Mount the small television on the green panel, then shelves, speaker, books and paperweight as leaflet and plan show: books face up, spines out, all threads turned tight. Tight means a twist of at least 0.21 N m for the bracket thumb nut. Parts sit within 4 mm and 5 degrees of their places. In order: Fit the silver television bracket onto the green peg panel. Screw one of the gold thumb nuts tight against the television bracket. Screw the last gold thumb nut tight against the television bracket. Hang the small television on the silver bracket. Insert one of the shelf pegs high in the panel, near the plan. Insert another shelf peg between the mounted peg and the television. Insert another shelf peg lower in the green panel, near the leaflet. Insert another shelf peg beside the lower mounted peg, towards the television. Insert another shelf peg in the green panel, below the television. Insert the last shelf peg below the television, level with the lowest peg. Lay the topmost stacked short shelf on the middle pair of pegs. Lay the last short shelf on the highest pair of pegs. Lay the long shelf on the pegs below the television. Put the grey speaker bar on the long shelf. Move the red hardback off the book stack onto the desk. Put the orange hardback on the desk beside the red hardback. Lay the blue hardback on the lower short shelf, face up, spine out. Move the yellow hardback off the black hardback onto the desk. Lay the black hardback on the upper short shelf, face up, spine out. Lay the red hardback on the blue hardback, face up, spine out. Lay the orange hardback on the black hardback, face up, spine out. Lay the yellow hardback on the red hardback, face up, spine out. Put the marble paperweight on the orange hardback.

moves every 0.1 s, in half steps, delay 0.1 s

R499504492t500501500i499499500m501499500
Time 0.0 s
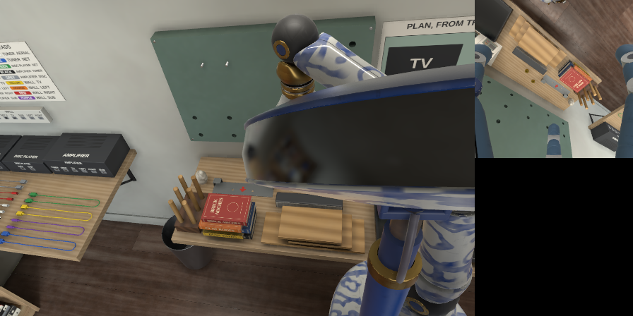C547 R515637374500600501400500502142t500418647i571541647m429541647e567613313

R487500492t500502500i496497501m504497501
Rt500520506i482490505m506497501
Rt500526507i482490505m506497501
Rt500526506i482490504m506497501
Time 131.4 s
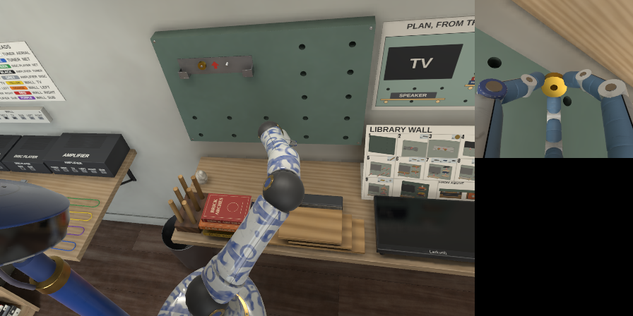C547 R502739478513582556401505515023t500480646i518510646m484509646e501663366

R451408512521480480500t500507497i490495495e468454473
R453410511518482479500t500508497i489494495e460454475
R451410510518484479500i490495496e454456475
R451408510520484479500m510495496e451458474
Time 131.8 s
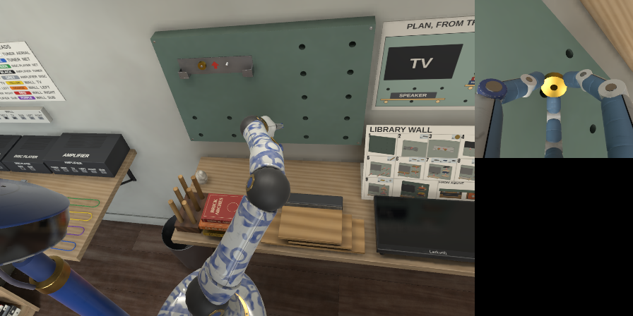C547 R491719481516570570402520503023t500480646i518510646m484509646e492652360

R453410509522484476500e450460477
R453410509521484474500
R451410510520484472500
R451408510522486472500
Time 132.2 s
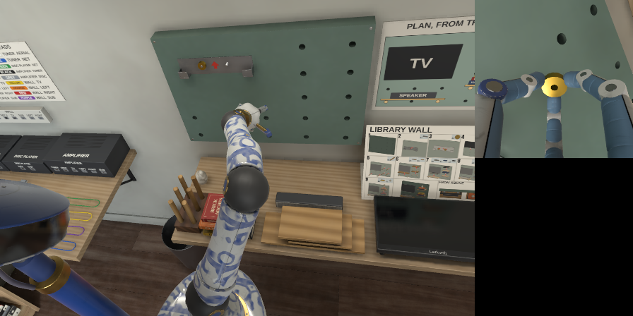C547 R481698483518555581407537495024t500480646i518511646m484510647e481643355

R451408512523488469500
R453410511524488465500i489493494m511493494e460482486
R455414511527488461500t500509496i487492493m512492493e475488489
R461420511529490459500t500510495i486491492m514492492e485494494
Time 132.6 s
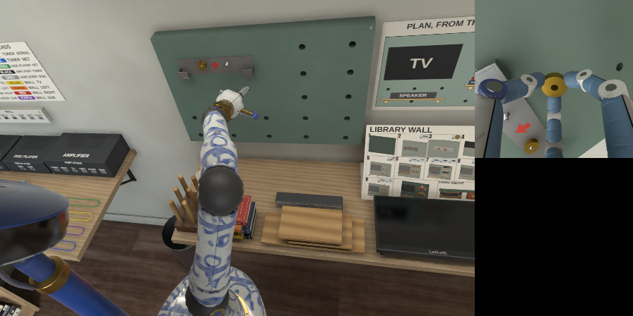C547 R470678486521536591420559495024t500480646i518511646m484510647e470637351

R466434511529492459500i485492492e501502504
R476450510527494461500t500511495
R485466507523496467500
R493480504519498475500
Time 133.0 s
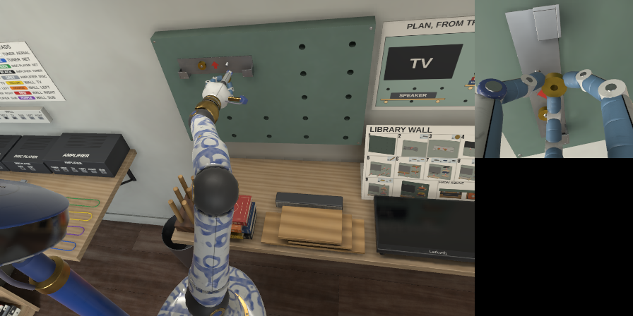C547 R463663488522511597441581504023t500480646i517510646m484509646e469637351

R497492503512498485500
hold
hold
hold
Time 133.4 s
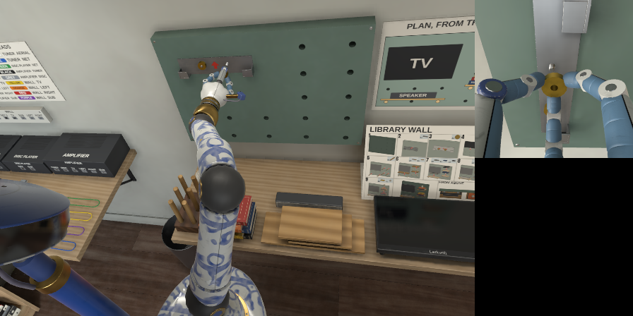C547 R462660489521500598451587511023t500480646i517510646m484509646e471638353

R504498513500502500500
R506496525
R506496530500502500500
R506494523
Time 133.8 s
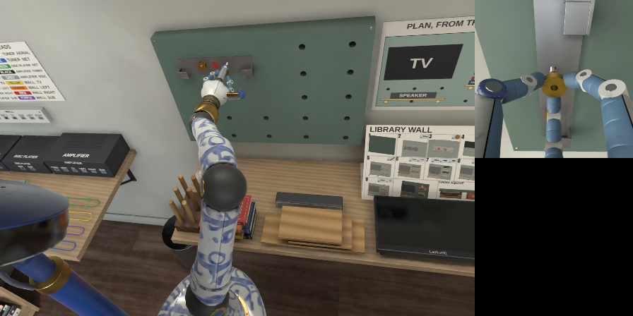C547 R463660492522500598451587511023t500480646i517510646m484509646e472639355

R504496511
R501500504
hold
hold
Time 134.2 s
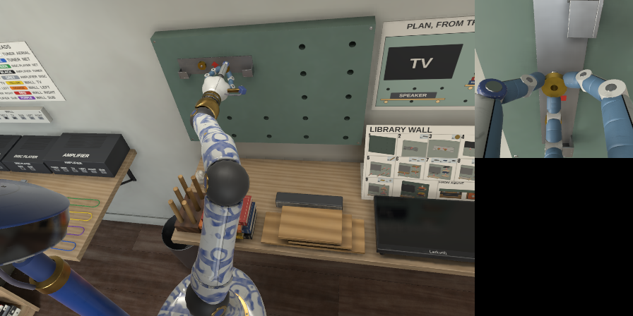C547 R463659495523500597451587512023t500480646i517510646m484509646e473641358

R500498500
R501498504
R501498508
R501500510
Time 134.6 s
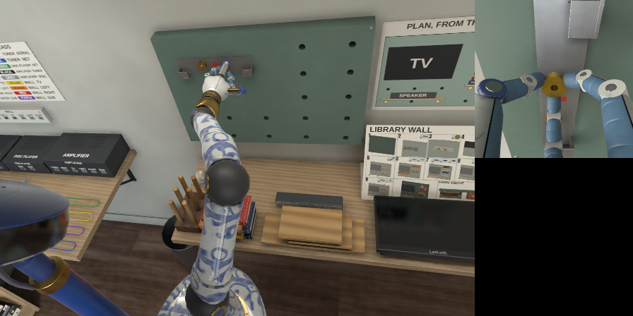C547 R464659496523500597451587512023t500480646i517510646m484509646e473641359

R501500510
R502498512
R504498511
R503498509
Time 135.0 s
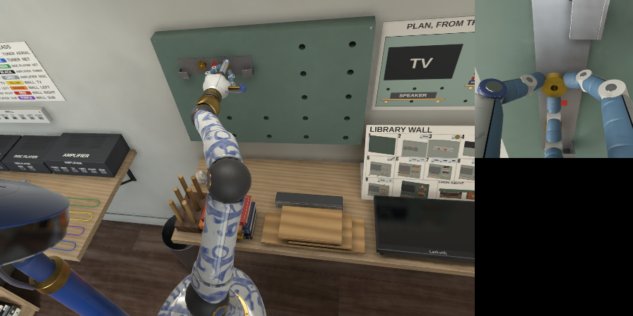C547 R464659498523500597451587512023t500480646i517511646m484509646e474642361

R503498509
R503498509
R500500500t500510496i486491493m515493493
hold
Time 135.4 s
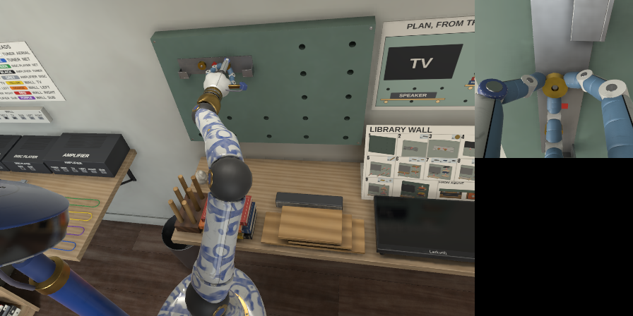C547 R464659500523500597451587511023t500481645i518511646m485510646e474643363

R502498499
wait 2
Ri485490492
hold
R502498499504502513500t500512495i482488490m518490491
R502498499509502533500t500512494i481488489m518490490
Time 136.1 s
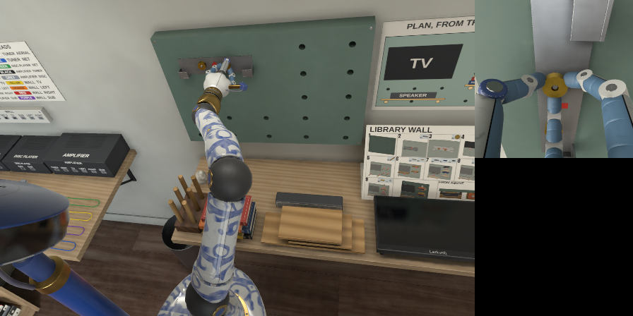C547 R464659500523500597450586512023t500481646i518511646m485510646e474643362

R503498501513500559500
R504498501519500582500
R504498501521500596500i481490489m517489490e553534514
R504498499523500600500
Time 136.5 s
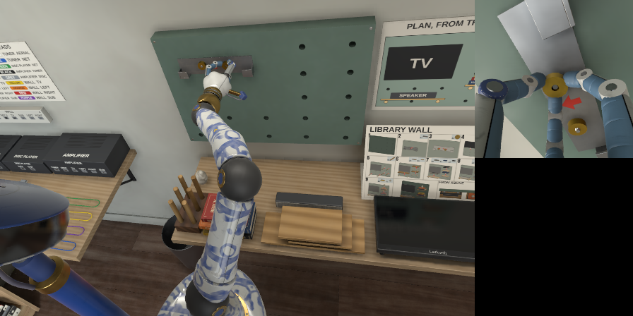C547 R464659500523500597416550520023t500481645i518510646m486510646e479646364

R506498498523500600500
R504500501523500600500e556554522
R504500499523500602500
R504500499523498602500
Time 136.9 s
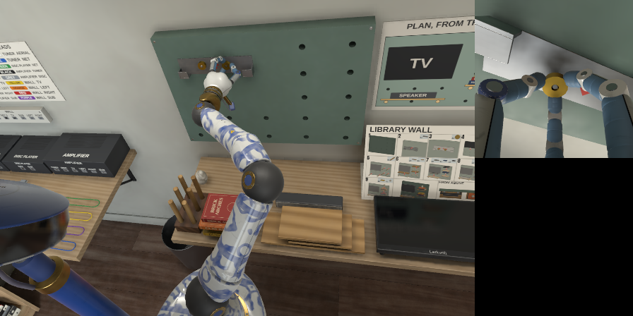C547 R465659500523501597406476522023t500481645i518510646m485510646e491655368

R504502499523498600500e548570530
R502502499523500600500
R502502499523500600500
R500502500523500600500i479490489m516489490
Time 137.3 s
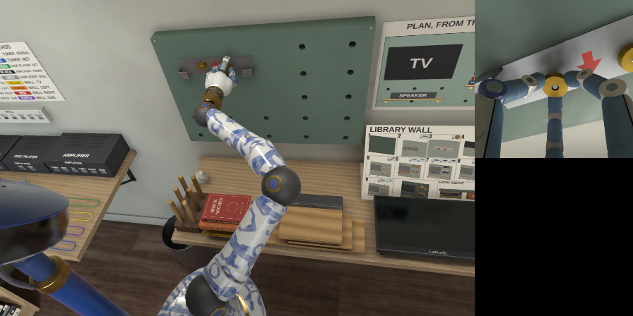C547 R465660500522502598449415513023t500481645i519510646m486510646e501669374

R500502500523500600500e519584538
R497502499525500599500
R497502499525500599500
R497502499523498600500e498568532
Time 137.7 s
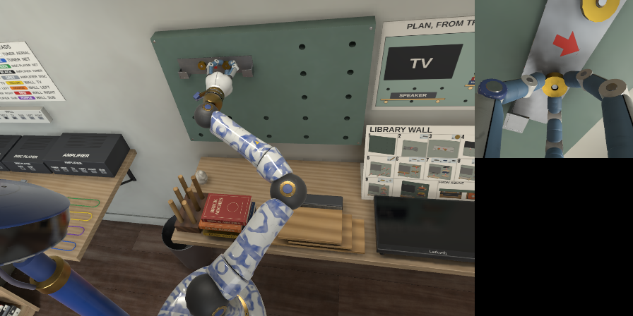C547 R466660500521501598521402497023t500481645i518510646m485510646e504686382

R496500499523498600500e496542520
R496500499525500599500e497518509
R494500500525500599500e499504503
R494498500523498600500
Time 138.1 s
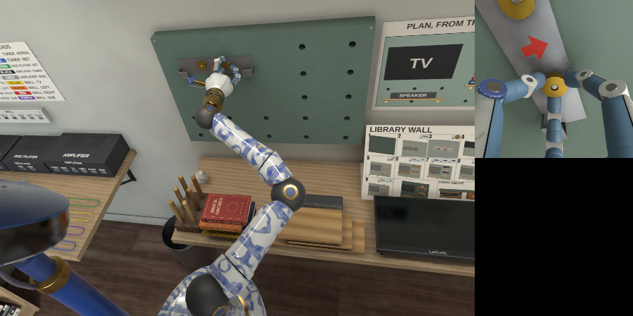C547 R465661500521500598582445483023t500481645i518510646m485509646e504696386

R494496500521498588500
R494496500518500572500
R496496499511500547500
R496496499506498519500
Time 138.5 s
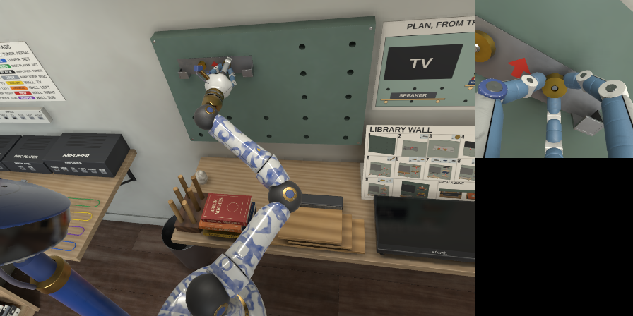C547 R465661500521500598598504479023t500481645i517511646m484509646e502704391

hold
hold
R499498498500500500500
hold
Rt501512495m519491490
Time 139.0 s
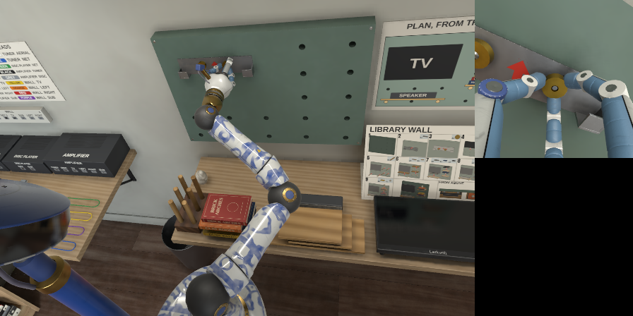C547 R465661500520499598597510480023t500481645i517511646m484509646e501706391

R497498499
R499498498500500500500
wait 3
Rt501511495i483489491m518492491
Rt500505498i492495497m508496497
Rt500499500i500501500m500500501
Rt500499500i501501500m499500500
R500500500t500498500m499501500
Rt500498500i502501500m499501499
Rt500496499i503502499m497502499
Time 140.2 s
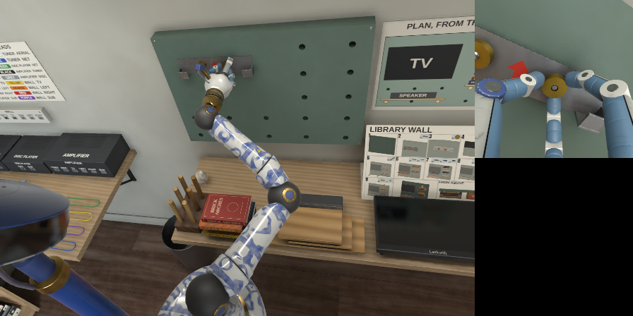C547 R465661500520499598597510480027t500479646i518513646m482510647e501706391

Rt500494500i506502500m493504499
hold
Rt500496501m496502501
Rm498501501
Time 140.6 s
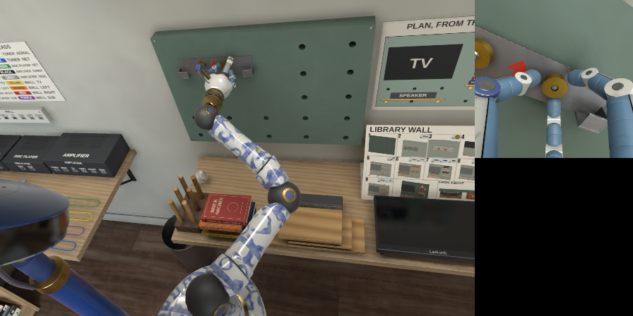C547 R465661500520499598597510480038t500473646i523514646m477514646e501706391

R498498501496500482500
R496496499492500458500
R496496499488502432500
R498500501481502410500
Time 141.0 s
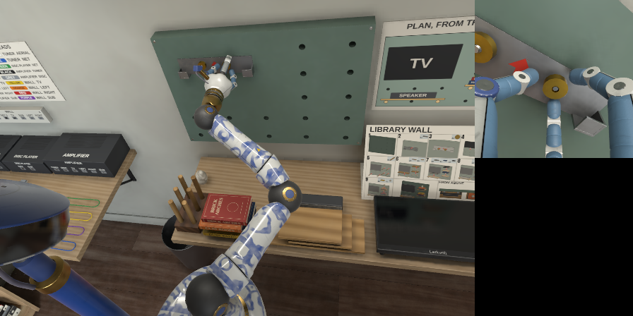C547 R464661500520499598598495480041t500471646i524515646m475515647e502703390

R500500500476502396500e511422463
R501500497475502394500
R500500500475502394500
R500500500476500394500
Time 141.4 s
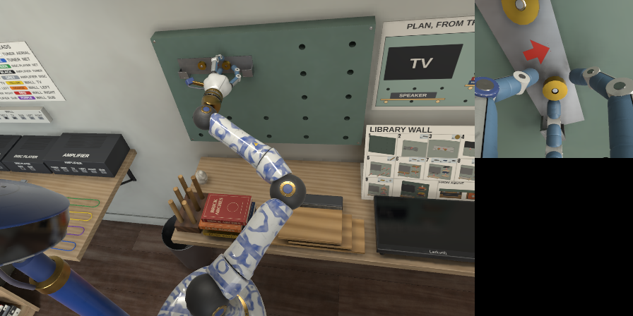C547 R464660500521499598567427484042t500471646i525515646m475515647e504686382

R500500500476500394500
R500500500475502394500e471422463
R499500498477502392500
R502500499475502394500
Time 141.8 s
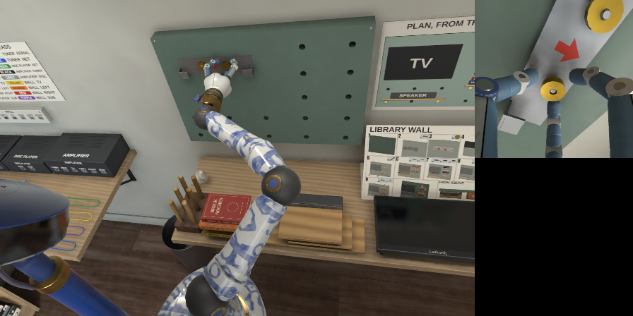C547 R464660500521499598493400500042t500471646i525515646m475515647e500668374

R502498499476502394500
R499498498475502394500
R499500498475502392500e443446475
R500500500475502394500
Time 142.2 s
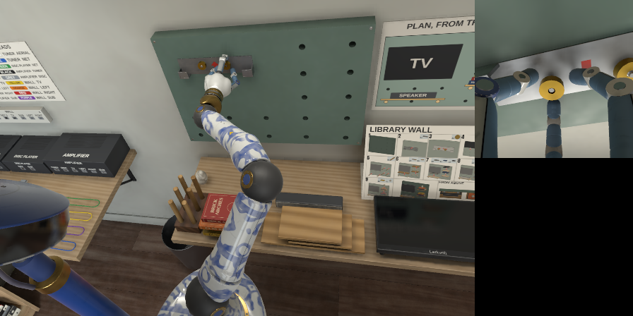C547 R464660500521498598423438516042t500471646i525515646m475515647e489653367

R500500500475502394500
R499498498475500394500
R501498497475500394500
R502498499477502394500
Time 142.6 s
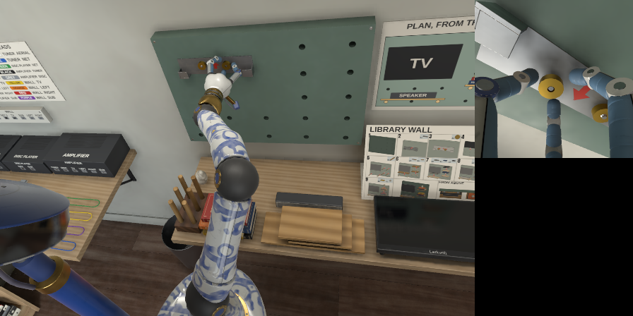C547 R464660500521499598403516520042t500471646i525515646m475514647e476644363

R500498500477502394500
R500500500475502392500
R502498499475502392500
R500498500477502394500
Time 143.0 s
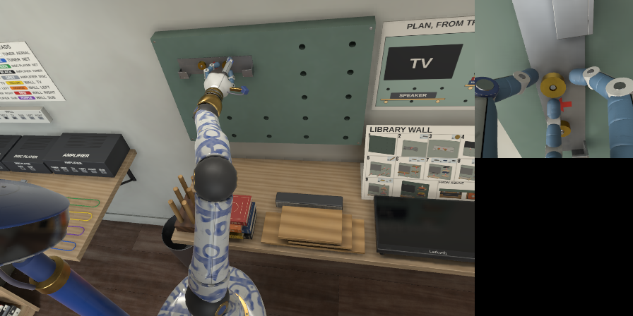C547 R464660500521499598446584512042t500471646i525515646m475514647e466640361

R499500498477500394500
R499500498477500394500
R500498500477502394500
R500498500475502394500
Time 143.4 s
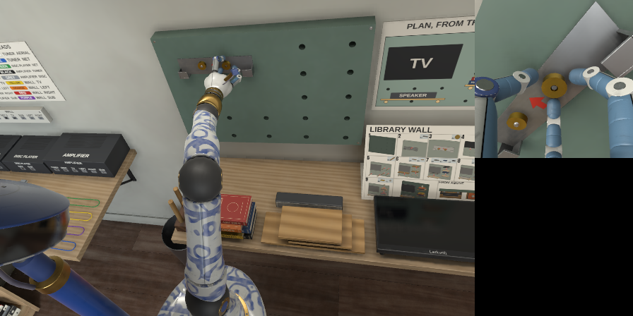C547 R464659500521499598524597496042t500471646i525515646m475514647e459638360

R500500500479500406500
R500500500483500423500e494500500
R502500499489500453500
R502498499496500482500
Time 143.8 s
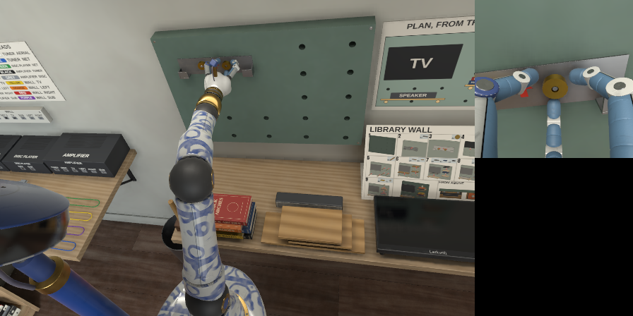C547 R464659500521500598580557483042t500471646i525515646m475514647e455638360

hold
R500500500
Rm501499500
Rt500504500i497498500m505497500
hold
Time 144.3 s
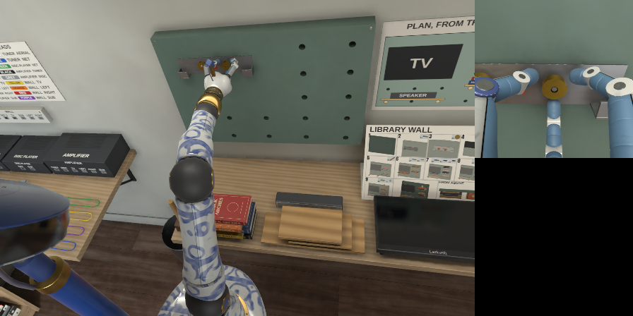C547 R464659500521499598585550482041t500471646i525515646m475514647e455638360

Rt500504500i497498500m505497499
Rt500504500i496498500m505497499
Rt500504500i496498500m505497500
Rt500504500i496498500m501499500
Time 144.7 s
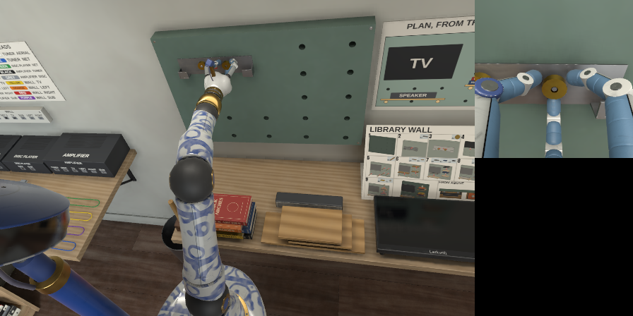C547 R464659500521500598585550482031t500476646i521513646m480511646e455638360

Rt500504500i496497500m499501500
Rt500504500i501500500
Rt500501500i499499499m503499499
Rt500506497i491495496m511494496
Rt500510495i484491492m516490492
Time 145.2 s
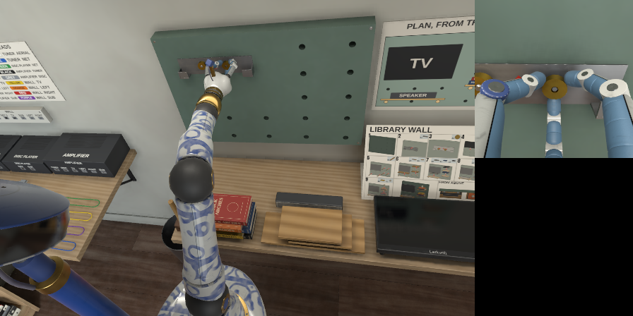C547 R464659500521500598585550482026t500481646i519511646m482511646e455638360

Ri486492493m514492493
R499498498503500516500t500509496
R499498496509500539500
R499498496514500567500m513492494
R499498498519500590500t500510495i485492493m514491493
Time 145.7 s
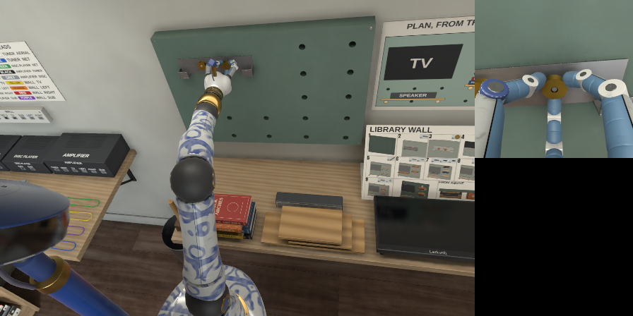C547 R464659500521500598577562483024t500481646i518510646m483511646e456638360

R499498498524500604500t500512494i483491491m516490491
R499498498523500608500t500513494i481490490m518489490
R499498496523500608500m518488490
R499500496523500608500
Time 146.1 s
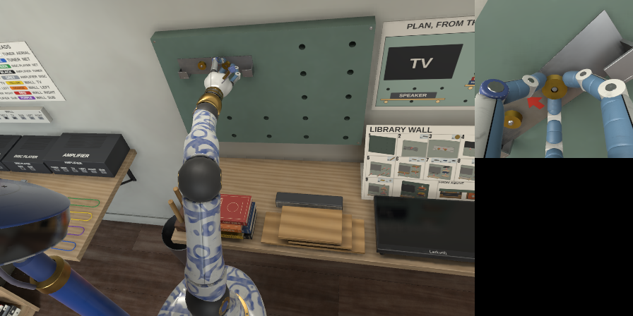C547 R464659500521500598515599497023t500482646i518510646m483511646e460638360

R497500499525500608500
R497498499525500606500e537510504
R497498497523500606500
R497498497523500608500
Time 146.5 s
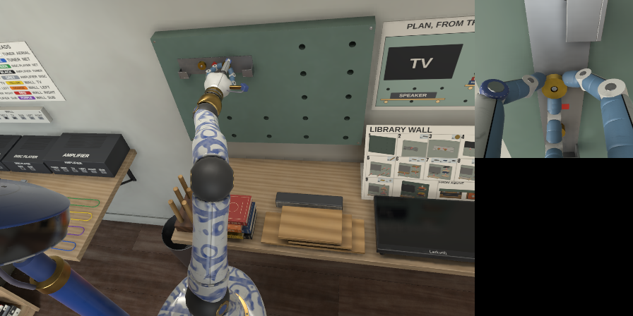C547 R464659500522500598439578514023t500481646i518509646m484510646e466640361

R497498499525498606500
R497498499525498606500t500514493i480492490m516489491
R497498499523500608500e559532512
R496498499523500608500
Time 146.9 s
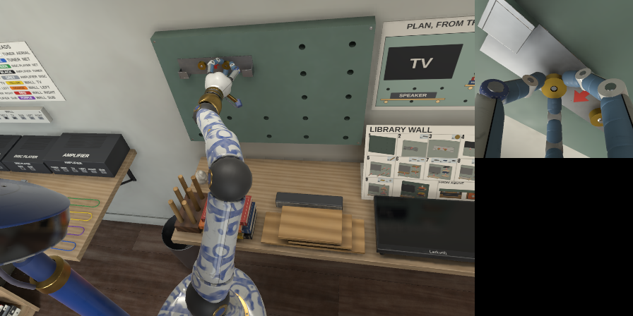C547 R464659500522500598403507522023t500481646i518509646m484510646e475644362

R497498499525498606500
R495498497525498606500
R495496497525500608500
R496496499525500608500
